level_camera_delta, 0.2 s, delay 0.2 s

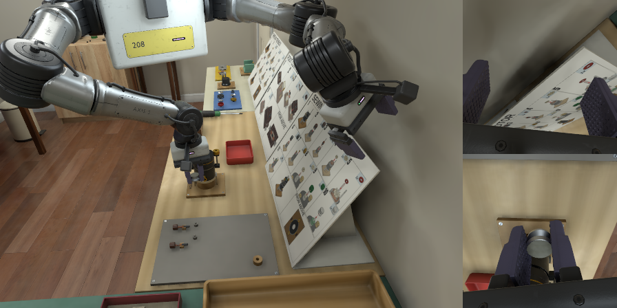R -127 501 699, 4 100 -3, -97 3 -23, 23. L 242 284 517, 60 79 13, -65 57 -50, 94. Base. Camera 1415, -3 53 85, 100 5 0

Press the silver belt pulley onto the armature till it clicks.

R511437567499495498477 L500500500 B500500500
